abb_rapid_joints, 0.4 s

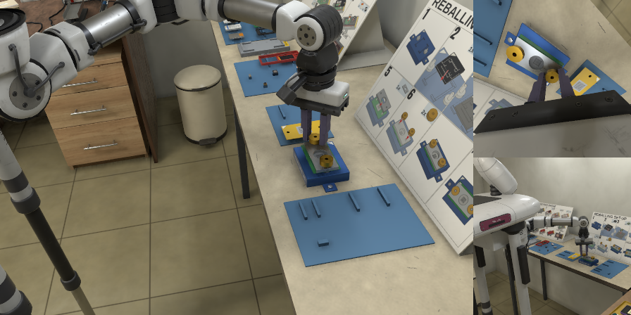R joints -40 96 91 97 84 88 82, 763 -82 54, 0 0 -100, -65 76 0, 25. Torso joints 622. Base. Camera 459 -745 574, 16 77 -61, 96 -27 -9
MoveAbsJ [-39.8,95.7,91.4,97.1,84.3,87.8,82.1], vmax, fine, tool0;
g_MoveTo 24.8;
Set_torso [621.7];
Set_base [0.0,0.0,0.0];

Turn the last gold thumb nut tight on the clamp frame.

MoveAbsJ [-39.7,94.6,90.4,96.9,85.2,89.1,132.8], vmax, fine, tool0;
g_MoveTo 13.8;
Set_base [0.1,0.0,0.0];
